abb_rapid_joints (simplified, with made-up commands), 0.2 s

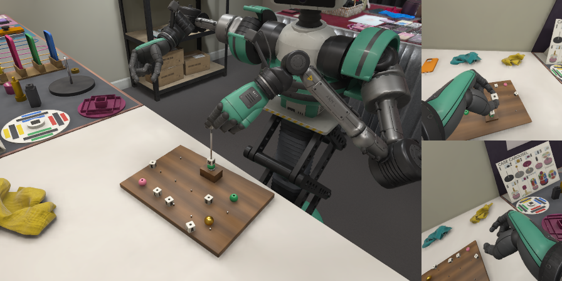R joints 143 90 -121 139 -127 56 -58, 492 -227 216, 54 61 -57, 75 -66 1, 18, tips 15 24 124, 15 70 125, 7 43 75, -10 40 66, -21 39 60. L joints 61 38 -36 125 49 -85 84, 495 35 185, 12 -63 -77, -98 -17 -1, 5, tips 15 -31 124, 16 -58 126, 7 -45 62, -10 -42 56, -22 -41 51. Torso joints 247. Camera 932 464 557, -58 -58 -57, -70 71 0
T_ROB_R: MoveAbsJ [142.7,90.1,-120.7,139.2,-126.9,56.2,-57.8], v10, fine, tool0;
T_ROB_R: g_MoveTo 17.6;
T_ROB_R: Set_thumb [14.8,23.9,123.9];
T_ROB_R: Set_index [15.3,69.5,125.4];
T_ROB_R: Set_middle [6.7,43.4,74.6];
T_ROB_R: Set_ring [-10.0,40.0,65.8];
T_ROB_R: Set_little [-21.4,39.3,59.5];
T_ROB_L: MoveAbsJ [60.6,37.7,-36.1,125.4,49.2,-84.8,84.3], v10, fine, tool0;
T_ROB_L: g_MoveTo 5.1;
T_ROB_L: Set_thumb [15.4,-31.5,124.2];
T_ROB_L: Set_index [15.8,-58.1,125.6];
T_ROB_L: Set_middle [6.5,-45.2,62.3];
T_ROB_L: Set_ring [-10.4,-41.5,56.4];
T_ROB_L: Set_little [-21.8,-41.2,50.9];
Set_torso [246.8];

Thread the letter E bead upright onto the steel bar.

T_ROB_R: g_MoveTo 18.1;
T_ROB_R: Set_thumb [15.0,23.9,124.0];
T_ROB_R: Set_index [14.9,69.1,125.4];
T_ROB_R: Set_middle [6.7,43.5,74.7];
T_ROB_R: Set_ring [-10.0,40.1,65.3];
T_ROB_R: Set_little [-20.7,39.3,59.7];
T_ROB_L: MoveAbsJ [59.9,38.1,-35.7,125.4,50.6,-83.5,82.5], v20, fine, tool0;
T_ROB_L: g_MoveTo 0.0;
T_ROB_L: Set_thumb [16.9,-42.5,121.2];
T_ROB_L: Set_index [17.9,-48.0,122.0];
T_ROB_L: Set_middle [6.5,-45.1,62.1];
T_ROB_L: Set_ring [-10.2,-43.4,55.5];
T_ROB_L: Set_little [-21.7,-42.0,51.0];
